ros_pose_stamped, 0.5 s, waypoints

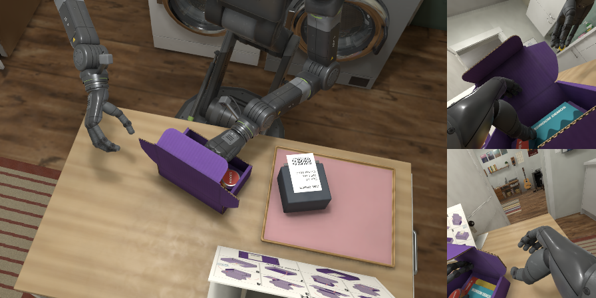R 567 -68 978, 9 81 -58, 100 -9 2, 45, tips 15 17 125, 21 76 126, 4 77 126, -13 77 122, -27 79 109. L 514 136 898, 69 -19 -70, -67 19 -72, 86, tips 15 4 124, 21 -97 125, 4 -98 125, -13 -98 121, -28 -98 105. Base. Camera 985 388 1988, -45 -18 -87, -46 89 5
right_pose: {position: {x: 0.5667, y: -0.0685, z: 0.9777}, orientation: {x: -0.654, y: -0.600, z: -0.345, w: 0.305}}
right_gripper: {position: 0.0450}
right_thumb: {thumb_x: 0.0147, thumb_y: 0.0168, thumb_z: 0.1245}
right_index: {index_x: 0.0213, index_y: 0.0765, index_z: 0.1258}
right_middle: {middle_x: 0.0043, middle_y: 0.0771, middle_z: 0.1255}
right_ring: {ring_x: -0.0127, ring_y: 0.0771, ring_z: 0.1219}
right_little: {little_x: -0.0271, little_y: 0.0789, little_z: 0.1094}
left_pose: {position: {x: 0.5143, y: 0.1363, z: 0.8978}, orientation: {x: -0.555, y: 0.735, z: -0.310, w: 0.236}}
left_gripper: {position: 0.0859}
left_thumb: {thumb_x: 0.0147, thumb_y: 0.0036, thumb_z: 0.1242}
left_index: {index_x: 0.0211, index_y: -0.0971, index_z: 0.1254}
left_middle: {middle_x: 0.0041, middle_y: -0.0975, middle_z: 0.1254}
left_ring: {ring_x: -0.0125, ring_y: -0.0982, ring_z: 0.1215}
left_little: {little_x: -0.0277, little_y: -0.0984, little_z: 0.1055}
base: {forward: 0.0000, left: 0.0000, turn_left: 0.000}

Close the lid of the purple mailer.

right_pose: {position: {x: 0.5727, y: -0.0695, z: 0.9766}, orientation: {x: -0.658, y: -0.597, z: -0.343, w: 0.306}}
right_gripper: {position: 0.0448}
right_thumb: {thumb_x: 0.0149, thumb_y: 0.0175, thumb_z: 0.1245}
right_index: {index_x: 0.0213, index_y: 0.0760, index_z: 0.1258}
right_middle: {middle_x: 0.0038, middle_y: 0.0770, middle_z: 0.1255}
right_little: {little_x: -0.0272, little_y: 0.0785, little_z: 0.1094}
left_pose: {position: {x: 0.5137, y: 0.1363, z: 0.8858}, orientation: {x: -0.555, y: 0.736, z: -0.309, w: 0.235}}
left_gripper: {position: 0.0890}
left_thumb: {thumb_x: 0.0151, thumb_y: 0.0071, thumb_z: 0.1243}
left_index: {index_x: 0.0210, index_y: -0.0972, index_z: 0.1253}
left_middle: {middle_x: 0.0041, middle_y: -0.0979, middle_z: 0.1255}
left_ring: {ring_x: -0.0126, ring_y: -0.0981, ring_z: 0.1212}
left_little: {little_x: -0.0278, little_y: -0.0983, little_z: 0.1055}
